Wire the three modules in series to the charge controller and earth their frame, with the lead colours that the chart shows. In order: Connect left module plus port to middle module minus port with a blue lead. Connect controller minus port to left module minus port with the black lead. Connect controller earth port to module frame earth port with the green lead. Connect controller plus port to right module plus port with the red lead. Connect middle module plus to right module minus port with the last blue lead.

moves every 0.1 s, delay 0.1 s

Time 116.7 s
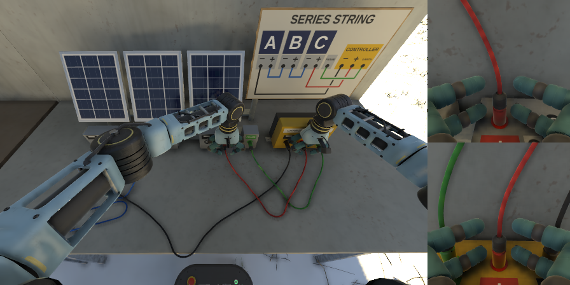C551 R589635351500600501400500497030t519477609i519523609m481523609r481477609e610570278 L513635352500600500400500498031t519523609i519477609m481477609r481523609e456569301 E500551

R499497498i500499500 L498498498i500501500
R499488497m500499500r500501500 L498489497m500501500r500499500
R499478495 L499479494e493489504
R499470488 L499470488
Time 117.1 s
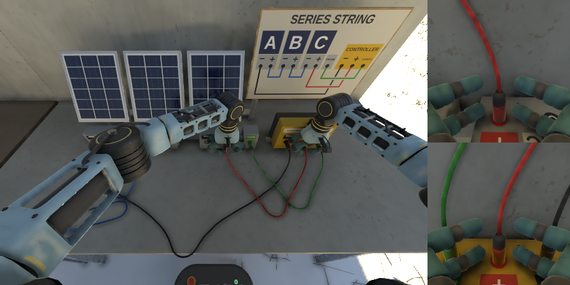C551 R589633351500600501400500497031t519477609i519524609m481524609r481477609e610570277 L513633351500600500400500498031t519523609i519476609m481476609r481523609e455569301 E500551

R497467480 L497466481
R489463471503496501500 L491462473502497499500
R477461465506492501500 L481461468506492497500
R459466466511486502500 L467467472510485495500
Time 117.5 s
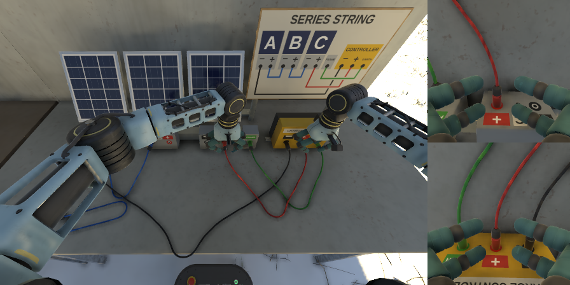C551 R586621344500600504400500494031t519477609i519524609m481523609r481477609e615566272 L511621345500600502400501496031t519523609i519477609m481477609r481523609e447564303 E500551

R444474470515481502500 L455475478513479493500
R434483475517477502500 L448483484513476492500
R431487478517475502500e499500501 L445487488512475491500
R430491479515475502500 L445490489510474492500
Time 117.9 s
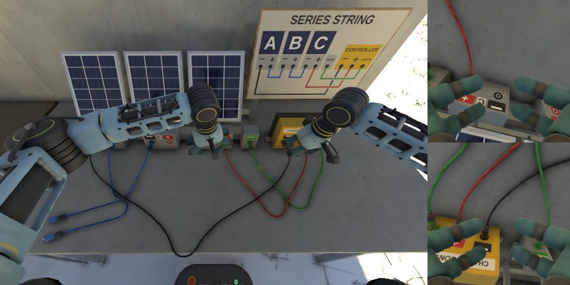C550 R567612335496597522404502471031t519477609i519524609m481523609r481477609e620563266 L496612338507598520405512473031t519523609i519477609m481477609r481523609e424564302 E500551

R430493479513475502500 L446493489509474492500e446498472
R429496479512475501500 L446496490507474493500
R429498479511475501500 L445499490504474494500
R430501480509476501500 L445502490502474495500
